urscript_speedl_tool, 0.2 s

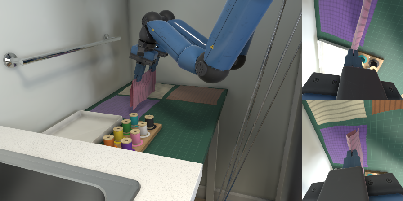R -2 264 1142, -28 95 10, 89 30 -34, 2. L -61 266 988, -28 95 10, 89 30 -34, 2. Base. Camera 437, -1 35 94, 100 3 0

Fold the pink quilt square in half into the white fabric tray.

speedl(in_tool([-0.005, -0.115, 0.024, 0.09, 0.00, 0.00]), a=5) # right
rq_move(255) # right
speedl(in_tool([-0.006, -0.117, 0.022, 0.09, 0.00, 0.00]), a=5) # left
rq_move(254) # left
set_base([0.000, 0.000, 0.00])
